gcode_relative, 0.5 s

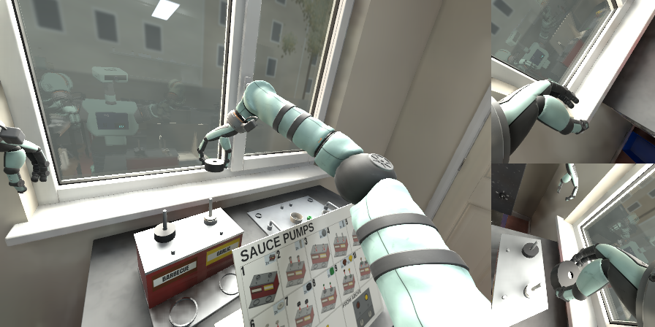R 647 -256 329, 0 0 -100, 67 75 0, 47, tips 13 9 105, 19 69 105, 5 69 106. L 719 124 296, 0 0 -100, -96 28 0, 34, tips 13 -16 105, 20 -62 105, 5 -63 105. Base. Head -32 10. Camera 190 -50 518, 78 -53 -34, -52 -85 11

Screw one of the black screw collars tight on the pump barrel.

T1 G91 G1 X-0.5 Y1.9 Z-31.7 A0.0 B0.0 C0.0 S32.1
T2 G91 G1 X0.0 Y0.0 Z0.0 A0.0 B0.0 C0.0 S34.2
